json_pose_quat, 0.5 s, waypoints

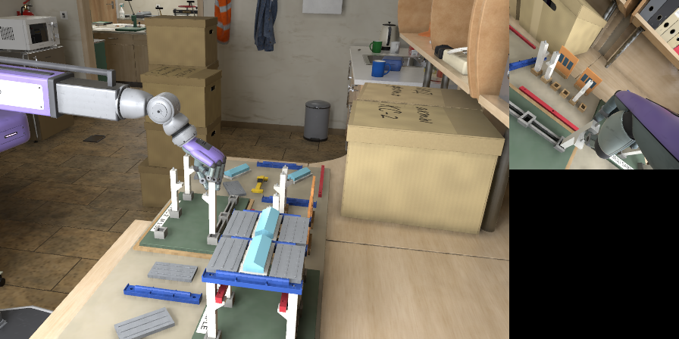R 759 132 198, 0 0 -100, 99 13 0, 0, tips 15 37 121, 16 62 122, 7 33 70, -8 29 64, -17 31 56. Base. Camera 1170 -822 673, -27 88 -38, 95 30 2
{"arm": {"position": [0.759, 0.132, 0.198], "rotation": [0.000, -0.660, -0.751, 0.001], "gripper": 0.000, "thumb": [0.015, 0.037, 0.121], "index": [0.016, 0.062, 0.122], "middle": [0.007, 0.033, 0.070], "ring": [-0.008, 0.029, 0.064], "little": [-0.017, 0.031, 0.056]}, "base": [0.000, 0.000, 0.000]}

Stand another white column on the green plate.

{"arm": {"position": [0.760, 0.131, 0.187], "rotation": [0.003, -0.667, -0.745, -0.009], "thumb": [0.017, 0.051, 0.115], "index": [0.018, 0.047, 0.118], "middle": [0.007, 0.032, 0.070], "ring": [-0.008, 0.029, 0.063], "little": [-0.016, 0.031, 0.057]}}
